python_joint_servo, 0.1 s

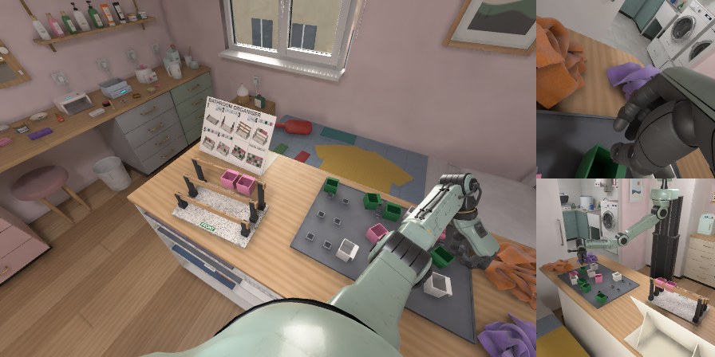R joints 30 55 42 -42 -104 94, 603 -465 101, -6 -7 -100, -67 -74 9, 14, tips 20 40 149, 31 73 149, 8 73 150, -13 48 79. Torso joints 653. Base. Camera 104 28 784, 64 24 -73, 35 -94 0
arm.servo_j([0.519, 0.954, 0.741, -0.739, -1.808, 1.647])
arm.gripper.move(0.014)
arm.move_thumb(0.020, 0.040, 0.149)
arm.move_index(0.031, 0.073, 0.149)
arm.move_middle(0.008, 0.073, 0.150)
arm.move_ring(-0.013, 0.048, 0.079)
torso.move(0.653)
base.move(0.000, 0.000, 0.000)

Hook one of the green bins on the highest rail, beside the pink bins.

arm.servo_j([0.519, 0.951, 0.731, -0.737, -1.799, 1.655])
arm.move_thumb(0.020, 0.039, 0.148)
